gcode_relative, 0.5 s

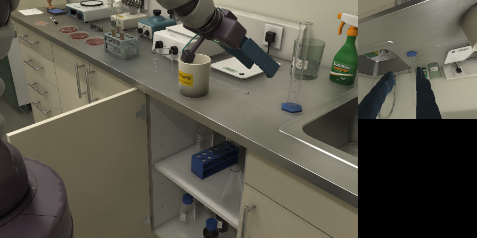R 547 -460 1073, 46 -61 -64, 79 61 0, 66. Camera -381 -342 1402, 88 7 -48, 8 -100 1

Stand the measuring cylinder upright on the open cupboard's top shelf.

G91 G1 X49.9 Y-63.3 Z-0.9 A-3.2 B-2.7 C2.3 S69.7
